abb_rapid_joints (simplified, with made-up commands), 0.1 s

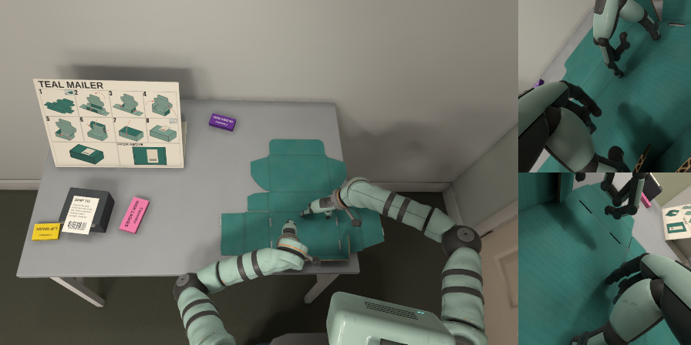R joints 88 44 -84 80 126 -51 -31, 556 -39 793, 1 0 -100, 8 100 0, 48, tips 13 -2 104, 13 82 104, 5 36 62. L joints 53 32 -46 124 67 -128 110, 466 61 823, 0 0 -100, -100 8 0, 28, tips 13 -12 90, 13 -68 91, 5 -37 62. Torso joints 169. Base. Camera 79 243 1974, 47 -8 -88, -3 -100 7
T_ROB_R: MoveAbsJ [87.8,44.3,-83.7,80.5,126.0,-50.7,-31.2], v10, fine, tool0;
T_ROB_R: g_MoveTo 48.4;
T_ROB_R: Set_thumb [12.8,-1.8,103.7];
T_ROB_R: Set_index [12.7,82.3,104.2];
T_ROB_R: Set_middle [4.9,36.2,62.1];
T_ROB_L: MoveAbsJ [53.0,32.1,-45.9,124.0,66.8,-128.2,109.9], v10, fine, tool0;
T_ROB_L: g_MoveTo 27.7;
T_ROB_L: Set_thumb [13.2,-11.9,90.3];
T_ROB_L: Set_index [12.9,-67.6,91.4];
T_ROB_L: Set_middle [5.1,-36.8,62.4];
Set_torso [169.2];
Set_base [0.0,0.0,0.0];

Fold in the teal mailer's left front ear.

T_ROB_R: MoveAbsJ [86.6,43.7,-83.5,79.5,125.9,-50.1,-32.5], v60, fine, tool0;
T_ROB_R: g_MoveTo 33.3;
T_ROB_R: Set_thumb [11.8,7.2,103.7];
T_ROB_R: Set_index [11.8,77.3,105.2];
T_ROB_L: MoveAbsJ [52.7,31.4,-46.6,124.4,66.5,-129.3,111.2], v80, fine, tool0;
T_ROB_L: g_MoveTo 28.5;
T_ROB_L: Set_thumb [14.4,-10.9,90.2];
T_ROB_L: Set_index [12.9,-67.2,91.2];
T_ROB_L: Set_middle [5.1,-36.8,62.5];
Set_torso [168.3];
